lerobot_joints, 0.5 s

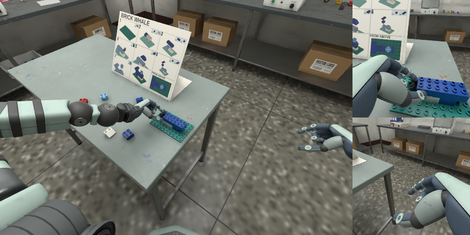R joints 156 81 37 126 39 -5 -18, 469 -228 953, 9 71 -70, 99 -12 1, 28, tips 12 11 104, 13 67 106, 5 37 62, -8 34 55. L joints 141 71 19 125 5 13 -21, 499 213 864, 21 -73 -65, -97 -25 -3, 14, tips 13 -20 105, 13 -59 106, 5 -36 62, -8 -33 55. Torso joints 602. Base. Camera 126 24 1331, 62 21 -76, 32 -95 0
{"right_j1.pos": 155.9, "right_j2.pos": 81.4, "right_j3.pos": 36.6, "right_j4.pos": 125.8, "right_j5.pos": 39.0, "right_j6.pos": -4.7, "right_j7.pos": -17.9, "right_grip.pos": 35, "right_thumb_x.pos": 12.3, "right_thumb_y.pos": 11.3, "right_thumb_z.pos": 104.1, "right_index_x.pos": 12.7, "right_index_y.pos": 67.1, "right_index_z.pos": 105.7, "right_middle_x.pos": 5.2, "right_middle_y.pos": 36.5, "right_middle_z.pos": 62.2, "right_ring_x.pos": -8.0, "right_ring_y.pos": 33.8, "right_ring_z.pos": 55.4, "left_j1.pos": 141.2, "left_j2.pos": 70.8, "left_j3.pos": 18.9, "left_j4.pos": 125.1, "left_j5.pos": 4.7, "left_j6.pos": 12.7, "left_j7.pos": -20.8, "left_grip.pos": 18, "left_thumb_x.pos": 13.0, "left_thumb_y.pos": -20.5, "left_thumb_z.pos": 104.6, "left_index_x.pos": 13.3, "left_index_y.pos": -58.8, "left_index_z.pos": 105.9, "left_middle_x.pos": 4.9, "left_middle_y.pos": -36.3, "left_middle_z.pos": 61.6, "left_ring_x.pos": -8.5, "left_ring_y.pos": -33.4, "left_ring_z.pos": 54.7, "t1.pos": 601.6, "forward.pos": 0.0, "left.pos": 0.0, "turn_left.pos": 0.0}

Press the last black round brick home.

{"right_j1.pos": 155.9, "right_j2.pos": 81.4, "right_j3.pos": 36.6, "right_j4.pos": 125.7, "right_j5.pos": 39.0, "right_j6.pos": -4.7, "right_j7.pos": -18.0, "right_grip.pos": 35, "right_thumb_x.pos": 12.2, "right_thumb_y.pos": 11.2, "right_thumb_z.pos": 104.1, "right_index_x.pos": 12.1, "right_index_y.pos": 67.8, "right_index_z.pos": 105.2, "right_middle_x.pos": 5.2, "right_middle_y.pos": 36.5, "right_middle_z.pos": 62.3, "right_ring_x.pos": -8.0, "right_ring_y.pos": 33.8, "right_ring_z.pos": 55.5, "left_j1.pos": 142.7, "left_j2.pos": 72.9, "left_j3.pos": 17.7, "left_j4.pos": 125.2, "left_j5.pos": 5.5, "left_j6.pos": 11.8, "left_j7.pos": -22.3, "left_grip.pos": 17, "left_thumb_x.pos": 13.2, "left_thumb_y.pos": -20.4, "left_thumb_z.pos": 104.6, "left_index_x.pos": 12.3, "left_index_y.pos": -57.7, "left_index_z.pos": 104.9, "left_middle_x.pos": 4.8, "left_middle_y.pos": -36.7, "left_middle_z.pos": 61.6, "left_ring_x.pos": -8.5, "left_ring_y.pos": -33.4, "left_ring_z.pos": 54.8, "t1.pos": 601.6, "forward.pos": 0.1, "left.pos": 0.2, "turn_left.pos": 0.0}
